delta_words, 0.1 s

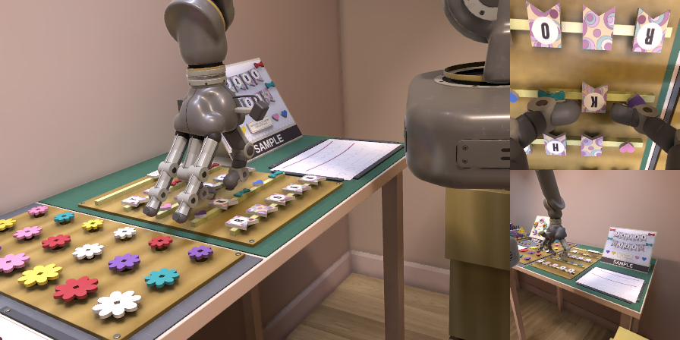R -83 288 824, 0 100 0, -59 0 -81, 30, tips 0 -28 158, 30 124 157, 0 25 160, -30 124 157. Camera 321, -3 30 95, 100 9 0

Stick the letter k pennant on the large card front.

R down 9 close 1t500500500i500501500m500500500r500501500
